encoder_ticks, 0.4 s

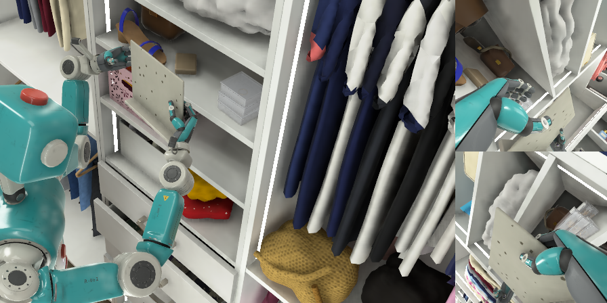R joints 70 -14 -55 72 -46 12 -156, 300 237 298, -52 75 41, 85 51 15, 0, tips 11 28 81, 14 39 81, 3 37 79, -8 47 80, -19 49 72. L joints 14 48 78 93 113 -80 62, 195 409 296, 42 -80 44, -84 -52 -15, 39, tips 10 -6 82, 14 -56 83, 3 -55 83, -9 -56 81, -18 -58 72. Torso joints 611. Camera 266 -716 1057, 12 72 -68, 99 -9 8
2848,1887,1420,2868,1527,2189,277,0,11,28,81,14,39,81,3,37,79,-8,47,80,-19,49,72,2205,2589,2931,3109,3338,1140,2755,39,10,-6,82,14,-56,83,3,-55,83,-9,-56,81,-18,-58,72,611

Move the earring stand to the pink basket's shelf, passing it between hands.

2847,1886,1421,2868,1527,2188,276,0,14,48,70,13,31,78,3,30,75,-8,47,80,-19,48,72,2206,2602,2938,3082,3343,1128,2745,40,10,-5,82,14,-56,83,3,-56,83,-9,-56,81,-18,-57,72,611
